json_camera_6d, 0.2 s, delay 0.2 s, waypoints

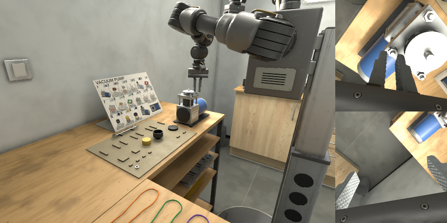R 377 -482 1081, -1 94 34, -91 13 -39, 110. L 172 -127 1081, 0 94 34, -99 -4 10, 15. Base. Camera 444, 0 -94 -34
{"right": {"position": [0.377, -0.482, 1.081], "rotation": [0.409, 0.309, -0.859, -0.913, 0.133, -0.387], "gripper": 0.110}, "left": {"position": [0.172, -0.127, 1.081], "rotation": [-0.111, 0.335, -0.936, -0.994, -0.041, 0.103], "gripper": 0.015}, "base": [0.000, 0.000, 0.000]}

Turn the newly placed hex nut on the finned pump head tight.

{"right": {"position": [0.376, -0.482, 1.080], "rotation": [0.417, 0.308, -0.855, -0.909, 0.139, -0.393], "gripper": 0.110}, "left": {"position": [0.169, -0.120, 1.081], "rotation": [0.150, 0.333, -0.931, -0.989, 0.047, -0.142], "gripper": 0.015}, "base": [0.000, 0.000, 0.001]}
